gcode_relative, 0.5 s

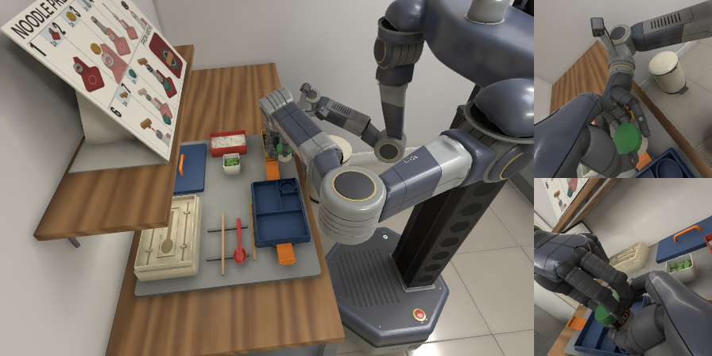R 411 -98 918, 0 97 -26, 100 0 0, 34, tips 15 22 124, 24 71 125, 7 71 125, -10 43 56, -22 42 51. L 410 -93 949, 0 0 -100, 12 99 0, 39, tips 15 -20 124, 23 -74 125, 6 -74 125, -10 -43 56, -22 -42 51. Base. Camera 502 597 1534, -3 -70 -72, -99 10 -5

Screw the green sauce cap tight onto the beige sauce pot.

T1 G91 G1 X0.0 Y-0.4 Z0.0 A0.0 B0.0 C0.0 S19.0
T2 G91 G1 X0.2 Y0.1 Z-0.1 A0.0 B0.0 C-53.8 S24.0
